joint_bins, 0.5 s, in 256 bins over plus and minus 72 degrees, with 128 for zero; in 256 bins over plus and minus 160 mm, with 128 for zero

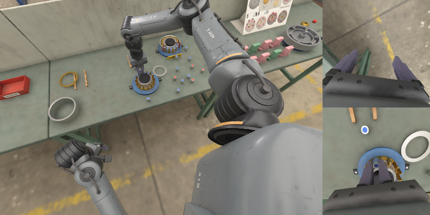R joints 95 65 -121 71 -65 11 -33, 468 -577 69, 0 0 -100, -77 -64 0, 18. L joints 22 -10 -37 90 13 -115 26, 462 -35 85, 0 0 -100, 0 100 0, 94. Torso joints 447. Base. Head -73 64. Camera 178 -59 739, 12 -42 -90, -96 -29 0

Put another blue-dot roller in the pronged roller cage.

128 128 128 128 128 128 128 99 128 128 128 128 128 128 128 255 128 128 128 128 128 128
